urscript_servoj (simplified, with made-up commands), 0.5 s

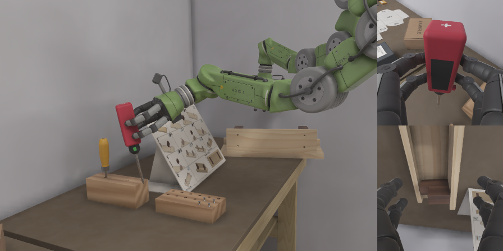R joints 43 13 52 44 138 132 -15, 480 -535 219, 12 4 -99, -26 97 1, 112, tips 18 -64 147, 18 64 146, -18 64 147, -18 -64 147. L joints -16 -28 67 60 96 85 -45, 582 263 261, 60 67 -43, 74 -67 0, 35, tips 17 29 145, 18 -21 142, -18 -24 142, -18 27 145. Torso joints 825. Base. Camera 22 981 420, 47 -87 -17, -88 -47 -4
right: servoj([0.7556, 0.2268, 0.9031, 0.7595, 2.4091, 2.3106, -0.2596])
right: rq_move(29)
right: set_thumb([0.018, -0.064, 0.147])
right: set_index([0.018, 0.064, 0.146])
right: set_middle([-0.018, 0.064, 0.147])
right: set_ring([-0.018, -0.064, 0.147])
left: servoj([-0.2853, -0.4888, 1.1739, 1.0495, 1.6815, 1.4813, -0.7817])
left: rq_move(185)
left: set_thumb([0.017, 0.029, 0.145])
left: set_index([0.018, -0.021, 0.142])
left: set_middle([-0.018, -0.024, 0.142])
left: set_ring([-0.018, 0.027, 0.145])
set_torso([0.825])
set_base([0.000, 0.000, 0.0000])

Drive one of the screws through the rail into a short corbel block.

right: servoj([0.7562, 0.2269, 0.9026, 0.7598, 2.4097, 2.3097, -0.2596])
right: set_index([0.018, 0.064, 0.147])
left: servoj([-0.2331, -0.4444, 1.1036, 0.9444, 1.2812, 1.8487, -0.6378])
left: rq_move(214)
left: set_thumb([0.018, -0.026, 0.105])
left: set_index([0.018, 0.038, 0.094])
left: set_middle([-0.018, 0.036, 0.095])
left: set_ring([-0.018, -0.038, 0.080])
set_base([0.000, 0.000, 0.0001])
